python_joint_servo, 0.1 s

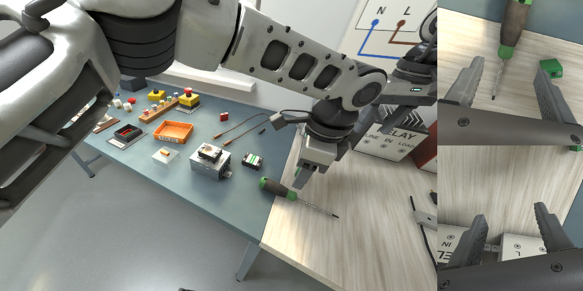R joints 106 56 -93 85 -82 101 30, 482 -335 169, 0 0 -100, 0 100 0, 54. L joints 118 -19 -115 71 128 -70 145, 376 -158 99, 0 0 -100, 93 -37 0, 58. Torso joints 378. Base. Head 6 42. Camera 123 9 398, 74 8 -67, 11 -99 0
right.servo_j([1.850, 0.972, -1.627, 1.481, -1.429, 1.761, 0.516])
right.gripper.move(0.054)
left.servo_j([2.053, -0.333, -1.999, 1.232, 2.232, -1.230, 2.532])
left.gripper.move(0.058)
torso.move(0.378)
base.move(0.000, 0.000, 0.000)
head.move(0.108, 0.734)

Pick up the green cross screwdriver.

right.servo_j([1.850, 0.973, -1.627, 1.482, -1.429, 1.761, 0.517])
left.servo_j([1.988, -0.315, -2.052, 1.287, 2.173, -1.150, 2.547])
